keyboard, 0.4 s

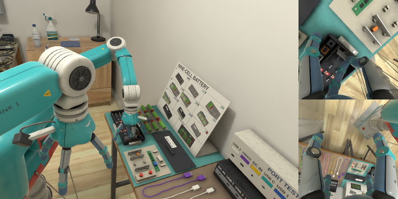R -120 370 314, 0 100 0, 6 0 100, 126, tips 0 -73 123, 72 0 123, 0 72 123, -72 0 123. L -14 659 723, 6 99 -14, 40 -16 -91, 0, tips 0 5 122, 75 0 122, 0 -5 123, -75 0 122. Base. Camera 699, 6 53 85, 99 -11 0

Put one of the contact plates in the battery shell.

L> d1 f7
